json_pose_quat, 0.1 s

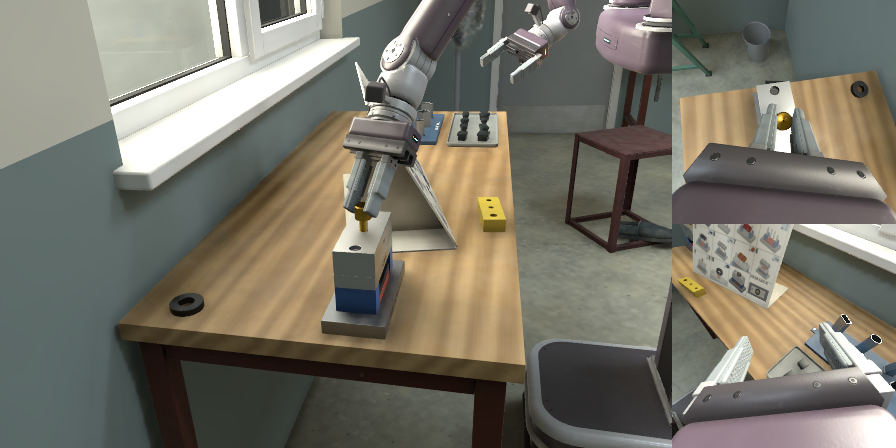R 349 -222 201, 68 59 -44, 73 -62 30, 94. L 525 600 159, 21 60 -77, 95 -32 0, 23. Base. Camera 350 1331 471, 26 -87 -41, -96 -26 -6
{"right": {"position": [0.349, -0.222, 0.201], "rotation": [0.099, -0.734, -0.425, -0.520], "gripper": 0.094}, "left": {"position": [0.525, 0.600, 0.159], "rotation": [0.197, -0.764, -0.548, -0.277], "gripper": 0.023}, "base": [0.000, 0.000, 0.000]}

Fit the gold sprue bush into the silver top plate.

{"right": {"rotation": [0.099, -0.734, -0.425, -0.521]}, "left": {"position": [0.525, 0.599, 0.157], "rotation": [0.196, -0.765, -0.548, -0.276], "gripper": 0.000}}
